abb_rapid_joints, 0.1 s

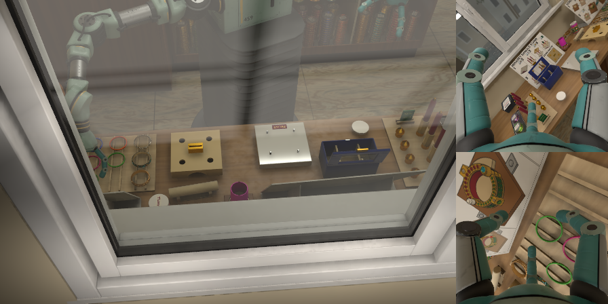R joints 57 94 -67 76 -107 58 -4, 413 -753 66, 47 -24 -85, -76 38 -53, 88, tips 0 -52 146, 45 26 146, -45 26 146. L joints 14 70 19 126 131 -54 77, 434 273 350, 60 -79 -7, -79 -59 -15, 142, tips 0 82 147, 71 -41 147, -71 -41 147. Torso joints 254. Base. Camera 1416 -694 1294, -57 24 -78, 41 91 -2
T_ROB_R: MoveAbsJ [57.2,94.2,-66.8,76.1,-107.2,58.2,-4.1], vmax, fine, tool0;
T_ROB_R: g_MoveTo 87.6;
T_ROB_R: Set_thumb [0.0,-51.6,146.2];
T_ROB_R: Set_index [45.1,26.1,146.4];
T_ROB_R: Set_middle [-44.8,25.7,146.4];
T_ROB_L: MoveAbsJ [14.4,69.5,19.3,125.7,130.8,-53.6,76.9], vmax, fine, tool0;
T_ROB_L: g_MoveTo 142.1;
T_ROB_L: Set_thumb [0.0,82.0,146.6];
T_ROB_L: Set_index [71.1,-41.1,146.5];
T_ROB_L: Set_middle [-71.1,-41.0,146.5];
Set_torso [254.0];
Set_base [0.0,0.0,0.0];

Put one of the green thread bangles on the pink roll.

T_ROB_R: MoveAbsJ [56.4,93.8,-67.9,75.8,-106.3,56.0,-3.2], vmax, fine, tool0;
T_ROB_R: g_MoveTo 71.7;
T_ROB_R: Set_thumb [0.0,-42.6,146.2];
T_ROB_R: Set_index [35.1,20.2,145.4];
T_ROB_R: Set_middle [-34.8,19.8,145.4];
Set_base [-0.1,0.1,0.0];
